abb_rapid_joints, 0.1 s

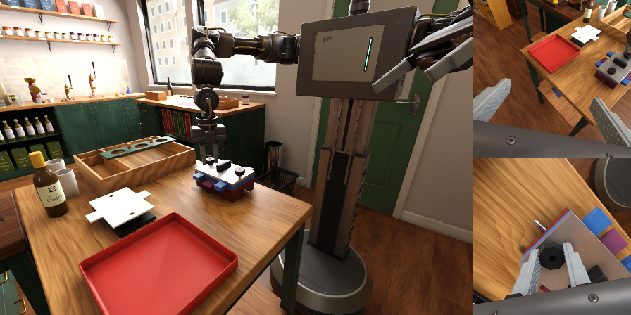R joints 95 28 -119 88 -64 5 91, 563 -257 89, 0 0 -100, -86 52 -1, 31. L joints 81 61 -57 132 -65 -14 -76, 532 231 360, 64 -50 -58, -72 -66 -22, 110. Torso joints 870. Camera 1011 280 382, -68 -62 -38, -67 74 -2
T_ROB_R: MoveAbsJ [95.4,28.1,-118.7,88.3,-64.0,5.2,91.3], vmax, fine, tool0;
T_ROB_R: g_MoveTo 30.6;
T_ROB_L: MoveAbsJ [81.4,61.0,-56.9,132.5,-65.2,-14.1,-76.5], vmax, fine, tool0;
T_ROB_L: g_MoveTo 110.0;
Set_torso [869.9];

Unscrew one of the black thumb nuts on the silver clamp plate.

T_ROB_R: MoveAbsJ [98.4,26.6,-124.8,89.4,-58.9,7.6,60.7], vmax, fine, tool0;
T_ROB_R: g_MoveTo 0.5;
T_ROB_L: MoveAbsJ [81.5,61.0,-56.8,132.3,-65.2,-14.0,-76.5], vmax, fine, tool0;
Set_torso [869.1];
